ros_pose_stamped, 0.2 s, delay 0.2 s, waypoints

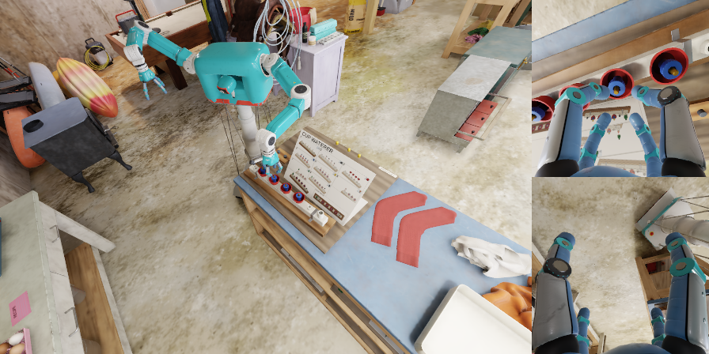R 311 -375 1236, 1 1 -100, 1 100 1, 126, tips 0 -73 123, 72 0 123, 0 72 123, -72 0 123. L 553 403 997, 1 3 -100, -6 -100 -3, 40, tips 0 27 123, 26 0 123, 0 -26 123, -26 0 123. Base. Camera 1203 718 1849, -55 -31 -78, -33 94 -14
right_pose: {position: {x: 0.3105, y: -0.3747, z: 1.2357}, orientation: {x: 0.007, y: 1.000, z: 0.006, w: 0.006}}
right_gripper: {position: 0.1261}
right_thumb: {thumb_x: 0.0000, thumb_y: -0.0726, thumb_z: 0.1232}
right_index: {index_x: 0.0724, index_y: 0.0000, index_z: 0.1233}
right_middle: {middle_x: 0.0000, middle_y: 0.0724, middle_z: 0.1233}
right_ring: {ring_x: -0.0725, ring_y: 0.0000, ring_z: 0.1232}
left_pose: {position: {x: 0.5532, y: 0.4027, z: 0.9971}, orientation: {x: -0.999, y: 0.028, z: -0.006, w: 0.014}}
left_gripper: {position: 0.0395}
left_thumb: {thumb_x: 0.0000, thumb_y: 0.0270, thumb_z: 0.1230}
left_index: {index_x: 0.0259, index_y: 0.0000, index_z: 0.1229}
left_middle: {middle_x: 0.0000, middle_y: -0.0259, middle_z: 0.1230}
left_ring: {ring_x: -0.0257, ring_y: 0.0000, ring_z: 0.1227}
base: {forward: 0.0000, left: 0.0000, turn_left: 0.000}

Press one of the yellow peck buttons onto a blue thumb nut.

right_pose: {position: {x: 0.3095, y: -0.3745, z: 1.2359}, orientation: {x: 0.006, y: 1.000, z: 0.006, w: 0.004}}
right_thumb: {thumb_x: 0.0000, thumb_y: -0.0725, thumb_z: 0.1232}
right_index: {index_x: 0.0723, index_y: 0.0000, index_z: 0.1233}
right_middle: {middle_x: 0.0000, middle_y: 0.0723, middle_z: 0.1233}
right_ring: {ring_x: -0.0723, ring_y: 0.0000, ring_z: 0.1233}
left_pose: {position: {x: 0.4887, y: 0.3712, z: 1.0045}, orientation: {x: -1.000, y: -0.019, z: -0.006, w: 0.014}}
left_gripper: {position: 0.0398}
left_thumb: {thumb_x: 0.0000, thumb_y: 0.0259, thumb_z: 0.1230}
left_index: {index_x: 0.0265, index_y: 0.0000, index_z: 0.1228}
left_middle: {middle_x: 0.0000, middle_y: -0.0256, middle_z: 0.1229}
left_ring: {ring_x: -0.0255, ring_y: 0.0000, ring_z: 0.1228}
base: {forward: 0.0001, left: 0.0000, turn_left: 0.001}
